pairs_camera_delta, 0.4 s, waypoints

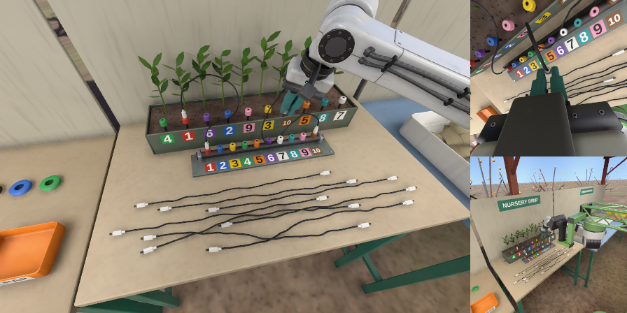R 138 -127 517, -21 44 87, 95 29 8, 11. Base. Head -12 50. Camera 536, 0 -64 -77

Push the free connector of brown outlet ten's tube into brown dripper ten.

position x=+56 y=-40 z=+33 rotation rx=+13.2 ry=-0.6 rz=-12.1 grip=-11 | base forward=+0 left=+0 turn_left=+0.0
